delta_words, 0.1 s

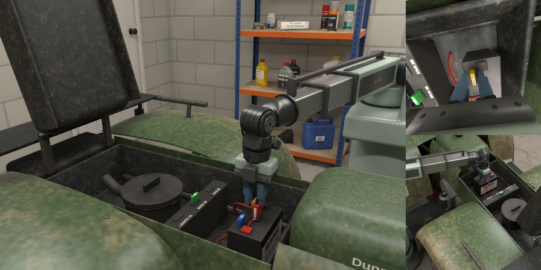R 123 475 736, 0 100 0, 86 0 -51, 24. Camera 625, -1 37 93, 100 2 0

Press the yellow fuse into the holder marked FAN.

R right 0 close 24
